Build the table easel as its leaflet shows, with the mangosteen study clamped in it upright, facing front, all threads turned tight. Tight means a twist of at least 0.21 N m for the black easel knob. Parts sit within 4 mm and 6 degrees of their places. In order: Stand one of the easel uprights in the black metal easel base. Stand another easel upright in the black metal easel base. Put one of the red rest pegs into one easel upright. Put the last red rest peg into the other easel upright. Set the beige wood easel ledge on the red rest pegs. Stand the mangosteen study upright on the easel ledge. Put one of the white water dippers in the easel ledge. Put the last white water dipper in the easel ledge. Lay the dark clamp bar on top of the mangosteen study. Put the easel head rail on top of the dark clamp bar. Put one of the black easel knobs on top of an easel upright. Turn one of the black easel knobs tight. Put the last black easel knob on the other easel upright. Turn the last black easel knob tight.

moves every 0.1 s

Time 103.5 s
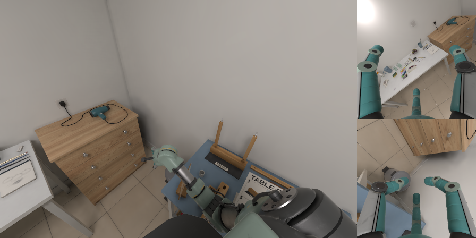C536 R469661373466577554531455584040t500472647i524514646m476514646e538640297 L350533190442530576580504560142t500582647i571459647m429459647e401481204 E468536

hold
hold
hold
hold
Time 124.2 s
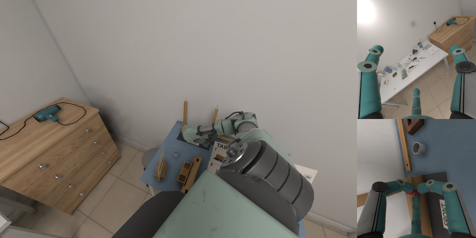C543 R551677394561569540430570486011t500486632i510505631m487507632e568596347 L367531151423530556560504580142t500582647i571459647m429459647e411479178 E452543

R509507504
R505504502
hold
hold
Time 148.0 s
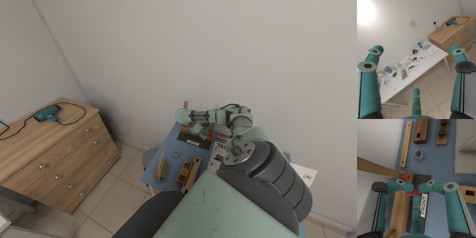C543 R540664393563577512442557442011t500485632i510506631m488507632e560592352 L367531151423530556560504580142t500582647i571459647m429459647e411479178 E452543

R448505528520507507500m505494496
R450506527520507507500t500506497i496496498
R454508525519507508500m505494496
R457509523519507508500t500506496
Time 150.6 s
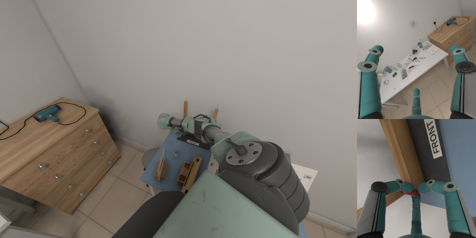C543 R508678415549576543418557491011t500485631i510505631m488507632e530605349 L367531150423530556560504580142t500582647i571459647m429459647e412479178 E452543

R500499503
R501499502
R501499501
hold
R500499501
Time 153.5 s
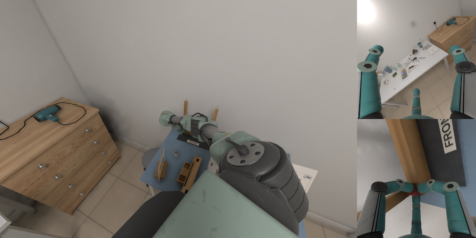C543 R510679422548576543418557491011t500485631i510505631m488507632e525603350 L367531150423530556560504580142t500582647i571459647m429459647e412479177 E452543

hold
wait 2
Rt500503498i499500500m502496498
Rt500501499m501499499
Rt500499500i501500500m499500500
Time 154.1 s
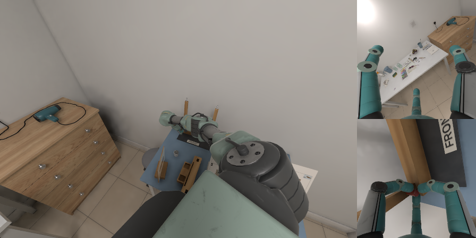C543 R510679422548576543418557491012t500485632i510506631m487507632e526603350 L367531150423530556560504580142t500582647i571459647m429459647e412479177 E452543

Rt500498500i502501500m498501500
Rt500497500i504502500m497501500
Rt500496500i504502500m496502500
hold
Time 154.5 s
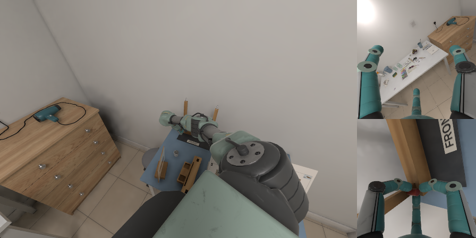C543 R510679422548576543418557491020t500481632i514507631m484509632e526603350 L367531150423530556560504580142t500582647i571459647m429459647e412479177 E452543

Ri504502500
Ri503503501m499501500
hold
R500498499i502502501
R499496497t500499501
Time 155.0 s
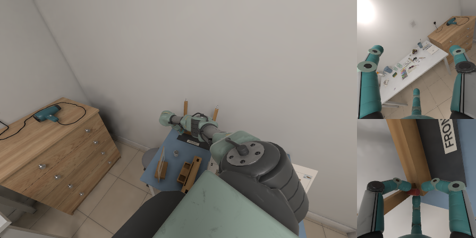C543 R510678422548576543418557491024t500479632i517510632m482510632e526603350 L367531150423530556560504580142t500582647i571459647m429459647e412479177 E452543

R496493494
R492487488
R487481483
R486480482
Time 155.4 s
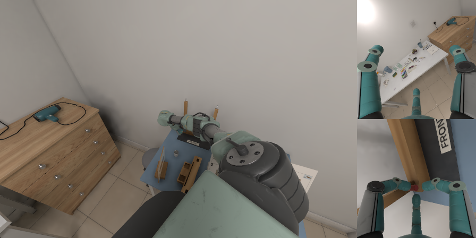C543 R507675419548576543418557491026t500479633i518510632m482510632e528603350 L367531150423530556560504580142t500582647i571459647m429459647e412479177 E452543

R488482484
R493489490
R496494495
R500497498
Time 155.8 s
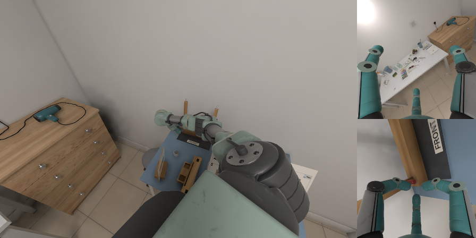C543 R504671415548576543418557491026t500479633i518510632m482510632e530603351 L367531150423530556560504580142t500582647i571459647m429459647e412479178 E452543

R500498499
hold
hold
R501495498500502502500t500492500i507504501m492505501
R501491496501503503500t500487503i515508507m485509507
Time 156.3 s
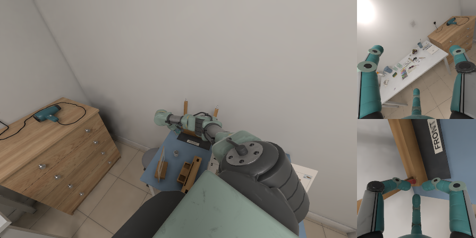C543 R504671415548576543418557491028t500477633i519511632m481511632e530603351 L367531150423530556560504580142t500582647i571459647m429459647e412479178 E452543

R502483492502507506500t500483510i517510512m483510512e512493505
R503477489502509508500t500475513i521512511m480512511
R505472485503512511500t500472510i525514508m475514508
R505470481503514512500t500471505i526515504m474515504
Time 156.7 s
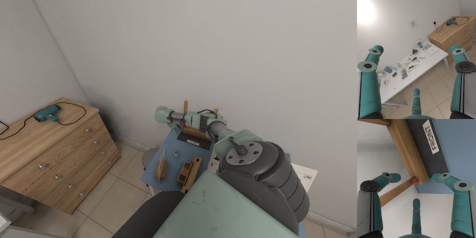C543 R505664412545579541413549500083t500450646i543525645m458525645e537600352 L367531150423530556560504580142t500582647i571459647m429459647e412479177 E452543

R506471477503515513500t500473501i524514501m476514501
R506472475502516513500
R507475472502516512500
R507478470502516512500
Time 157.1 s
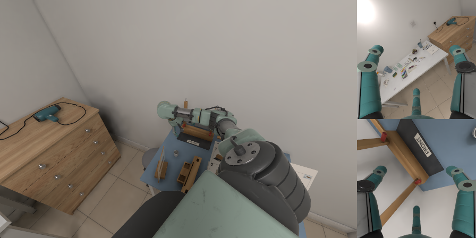C543 R506655403539585536408535518136t500423647i566538647m435538647e547597353 L367531150423530556560504580142t500582647i571459647m429459647e412479178 E452543

R507481468501516512500
R508483467501517512500
R508486465501517511500m499500500
R508489463500517511500
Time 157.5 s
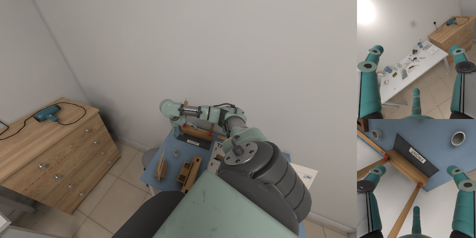C543 R508649392533589531409521536138t500423647i566538646m434538646e556592353 L367531151423530556560504580142t500582647i571459647m429459647e412479178 E452543

R508492462500517511500
R508494462500518511500
R508497461499518510500
R508500461499518510500
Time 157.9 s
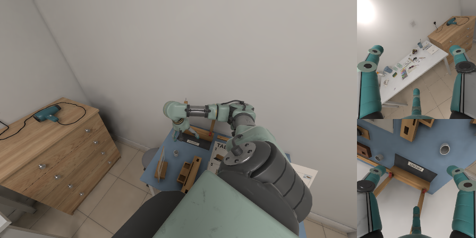C543 R511648379527593525417510554138t500423647i566538646m433538646e564588353 L367531151423530556560504580142t500582647i571459647m429459647e412479178 E452543

R508503461499518510500
R508506461499518510500
R508508462498518509500
R508510462498517509500
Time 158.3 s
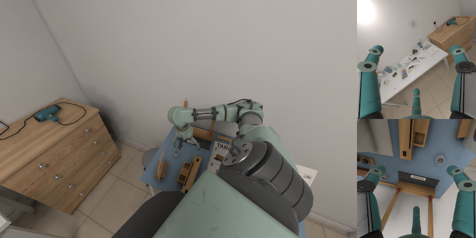C543 R513650366521596519429502571138t500423647i566538646m433538646e571585351 L367531151423530556560504580142t500582647i571459647m429459647e411479178 E452543

R508513463498518509500
R508516464498518509500
R507520467497518508500
R507523468497518508500
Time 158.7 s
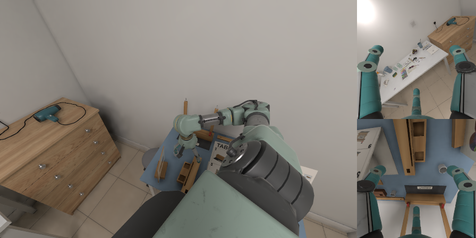C543 R515655354514598513446497584138t500423647i566538646m433538646e576584349 L367531151423530556560504580142t500582647i571459647m429459647e411479178 E452543

R507526470497518508500
R507528472497518508500
R506531475496518508500e511512487
R505533477496518507500
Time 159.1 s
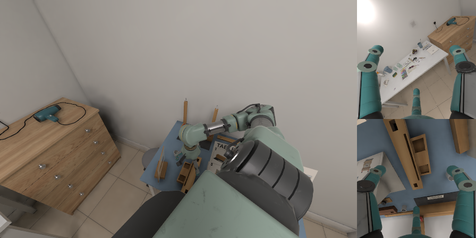C543 R517665344507599507466496594138t500423647i566538646m433538646e580586346 L367531151423530556560504580142t500582647i571459647m429459647e411479178 E452543

R504534480496517507500
R504533484496516506500
R503526488497512505500
R502519493498509503500
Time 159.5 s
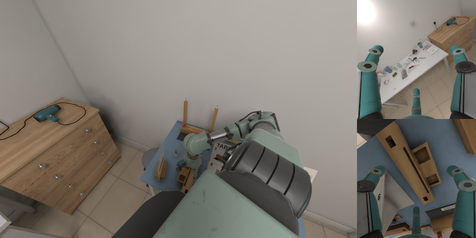C543 R518677338501600501484499599138t500423647i566538646m433538646e583591341 L367531151423530556560504580142t500582647i571459647m429459647e411479178 E452543

hold
R501504498
hold
R501499499
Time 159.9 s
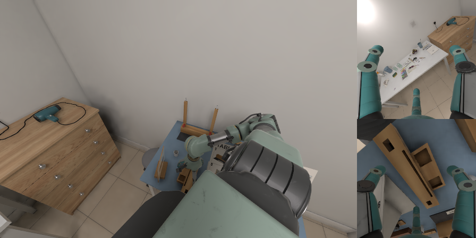C543 R518679337500600500488500599138t500423647i566538646m433538646e583593340 L367531151423530556560504580142t500582647i571459647m429459647e411479178 E452543

hold
hold
R500504500
R500511500
R500519500
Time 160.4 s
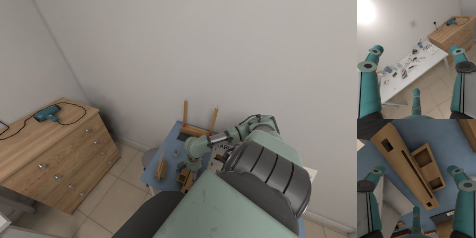C543 R518682338500600500488500599138t500423647i566538646m433538646e583594340 L367531151423530556560504580142t500582647i571459647m429459647e411479178 E452543

R501524500
R501523499
R501520499
R501514499
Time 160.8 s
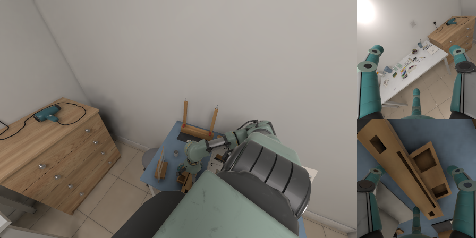C543 R518690338500600500488500599138t500423647i566538646m433538646e581599337 L367531151423530556560504580142t500582647i571459647m429459647e411479178 E452543

R501509500
R501505500
hold
R500500499
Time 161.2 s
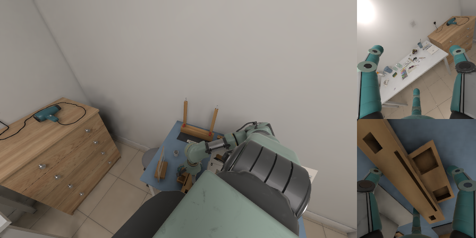C543 R518692338500600500488500599138t500423647i566538646m433538646e581600337 L367531151423530556560504580142t500582647i571459647m429459647e411479178 E452543

Rt500505500i496498500m504498500
Ri495497500m505497500
Rt500505500
Rt500503500i496497500m505498500
Ri495497500m505498500
Rt500503500i499500500m501500500
Rt500504500
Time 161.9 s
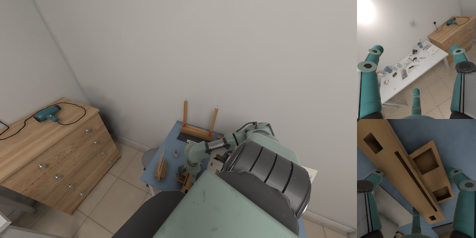C543 R518692338500600500488500599126t500429647i562536646m439535646e581601337 L367531151423530556560504580142t500582647i571459647m429459647e411479178 E452543

Rt500505500
hold
Rt500501500i495496501m505498501
Rt500506501i487492502m512494502
Rt500511502i481488503m518490502
Rt500513502i480488503m517491502
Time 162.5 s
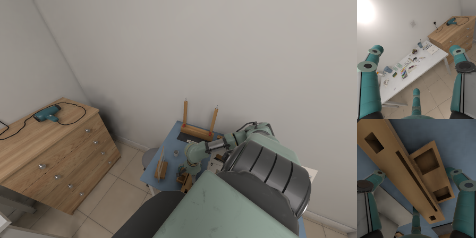C543 R518692338500600500488500599119t500433647i561536646m443530647e581601337 L367531151423530556560504580142t500582647i571459647m429459647e411479178 E452543

Rt500513501i478487502m515495501
Ri479486502m512500501
R501497500i480486502m512502500
R501494500i480485502
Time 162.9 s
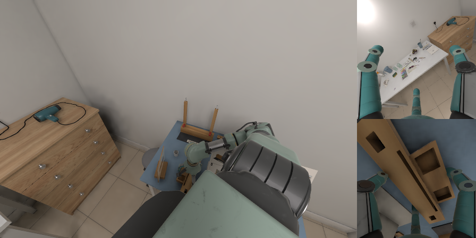C543 R518691338500600500488500599114t500437647i561536646m446527648e581600337 L367531151423530556560504580142t500582647i571459647m429459647e411479178 E452543

R500489500m513503500
R500484499
R500478499
R501473499t501508501i480484502m512503500
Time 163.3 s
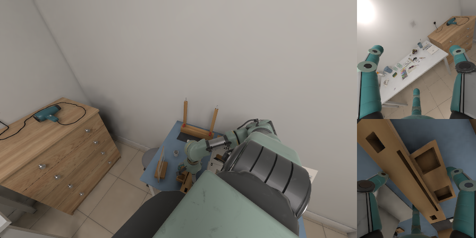C543 R518686338500600500488500599114t500437647i563536646m447528648e582598338 L367531151423530556560504580142t500582647i571459647m429459647e411479178 E452543

R501474500i478487502m513495500
R501479499
hold
R500493499
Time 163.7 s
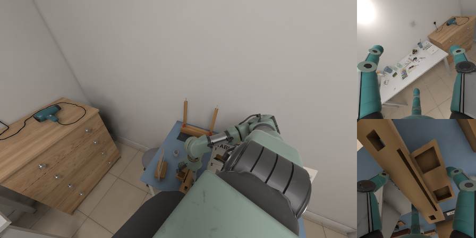C543 R518680338500600500488500599112t500438648i562536646m448525648e583593340 L367531151423530556560504580142t500582647i571459647m429459647e411479178 E452543

hold
Rt500508500m513500500
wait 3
Rt500507500i479486502m513502500
R500499500
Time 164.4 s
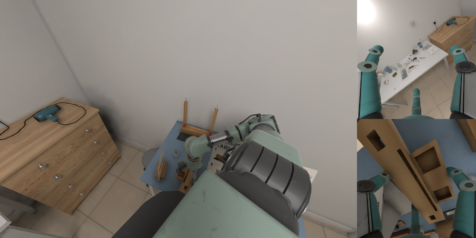C543 R518680338500600500488500599111t500439648i562536646m448525648e583593340 L367531151423530556560504580142t500582647i571459647m429459647e411479178 E452543

hold
hold
hold
R500491502500498500500i479486502m514502500
R499483505500495500500
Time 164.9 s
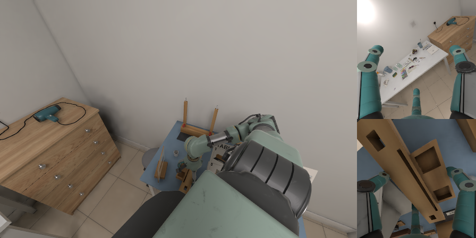C543 R518680338500600500488500599111t500439647i563536646m449525648e582593340 L367531151423530556560504580142t500582647i571459647m429459647e411479178 E452543

R498469511500491499500
R497457516500487498500
R496447521501484498500
R496442525501482499500
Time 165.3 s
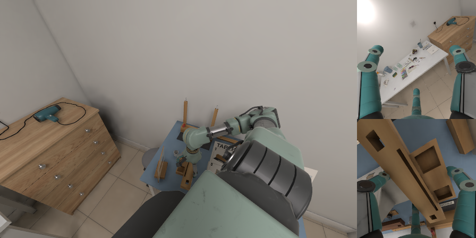C543 R517668343502600500475500597111t500439647i564536646m449526648e582585344 L367531151423530556560504580142t500582647i571459647m429459647e411479178 E452543

R497441528501480500500
R499442531501479501500m513503500
R500445534502479502500
R501448536502478503500
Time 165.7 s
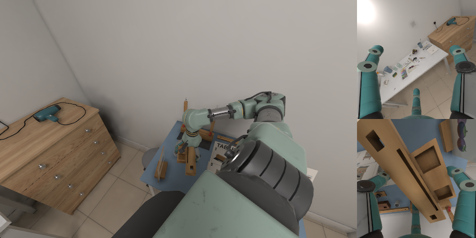C543 R516649353501600502452498588111t500439647i564536646m450526648e584572348 L367531151423530556560504580142t500582647i571459647m429459647e411479178 E452543

R502453538502478503500
R503457539502478504500
R504461541503478504500i476488503m510497500
R506463541503478504500
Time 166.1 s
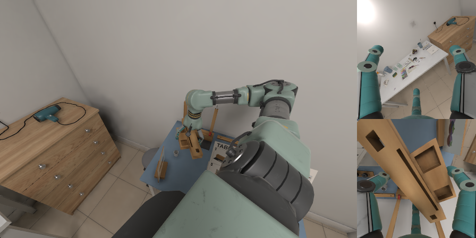C543 R516634367496600504431494572111t500439647i564536646m450526648e586562348 L367531151423530556560504580142t500582647i571459647m429459647e411479178 E452543

R508466540503478503500
R509468538503478503500i478487502m512499500
R511470536503477503500
R513471533503477502500i480486502m513501500
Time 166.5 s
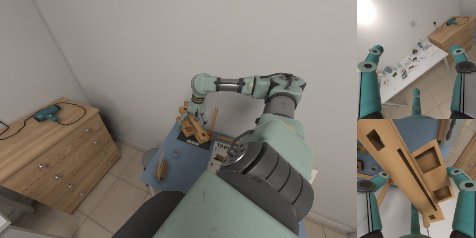C543 R519624381491599505415489552111t500439647i562536646m448524648e587557347 L367531151423530556560504580142t500582647i571459647m429459647e411479178 E452543

R515472530503477501500
R516472527502478499500
R517473523501478499500
R517472521500479498500m513502500
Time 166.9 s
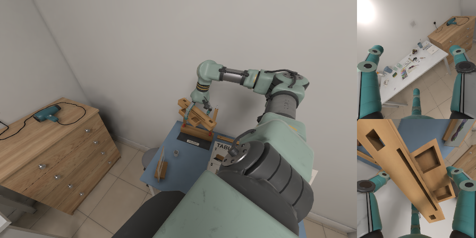C543 R524615391489599505405488527111t500439647i563536646m449524648e587555347 L367531151423530556560504580142t500582647i571459647m429459647e411479178 E452543

R520472521499481497500
R521471524498484495500
R521475531498486494500
R518481538498487493500
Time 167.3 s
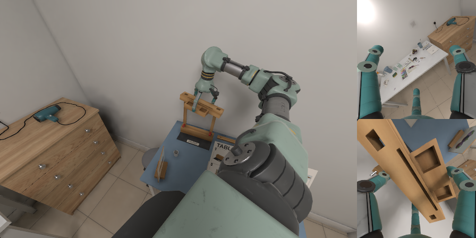C543 R531606400493600501401493507111t500439647i563535646m449525648e583560350 L367531151423530556560504580142t500582647i571459647m429459647e411479178 E452543

R512492542499486493500
R506503542500485494500
R501512532501487495500i479486502m513503500
R499516520502491497500
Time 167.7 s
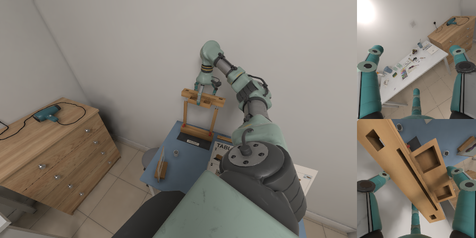C543 R534606414499600498401499490111t500439647i564535646m450525648e568568356 L367530151423530556560504580142t500582647i571459647m429459647e411479177 E452543

R499514509
R500510502
R501505499
Ri476488503m510498500
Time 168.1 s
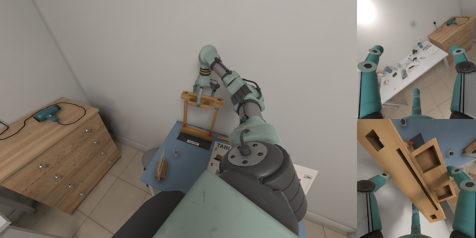C543 R534611417501600500401501486111t500439647i564535646m450526648e566572357 L367530150423530556560504580142t500582647i571459647m429459647e412479177 E452543

hold
hold
hold
Ri479487502m512500500
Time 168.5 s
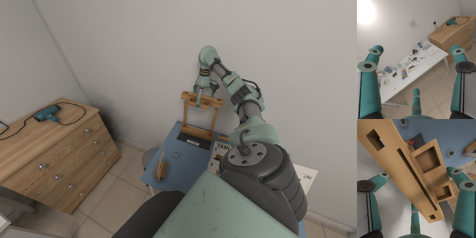C543 R534611417501600500401501486111t500439647i563536646m449524648e566572357 L367530151423530556560504580142t500582647i571459647m429459647e411479177 E452543

R500496497
R500496496
hold
Ri479486502m513502500
